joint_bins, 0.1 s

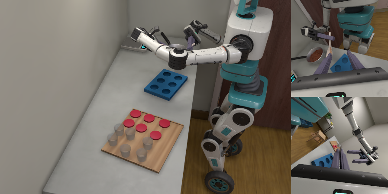R joints 14 21 -14 114 -75 81 72, 343 6 197, -17 98 -10, 61 19 77, 3. L joints 91 40 -91 72 -36 99 -105, 424 131 217, -55 -59 -60, -66 74 -12, 66. Torso joints 361. Base. Camera -3 1566 1091, 29 -72 -63, -92 -38 1

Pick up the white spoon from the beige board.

120 134 140 139 126 123 146 0 128 128 128 128 128 128 128 131 127 128 128 128
